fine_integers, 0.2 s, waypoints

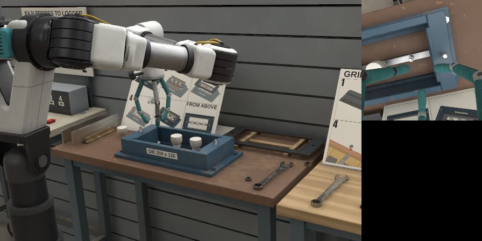R 514 -92 956, 0 -1 -100, 76 64 -1, 50, tips 0 -31 199, 27 16 200, -27 16 200. Base. Camera -872 -963 1467, 83 47 -30, 47 -88 -6
51386,-9192,95589,-13246,-28483,138,4988,0,-3102,19949,2747,1567,19974,-2685,1624,19964,0,0,0

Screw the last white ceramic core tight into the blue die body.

52696,-5468,95549,-4610,-31031,64,4969,0,-3120,19927,2800,1549,19956,-2669,1647,19982,5,5,3
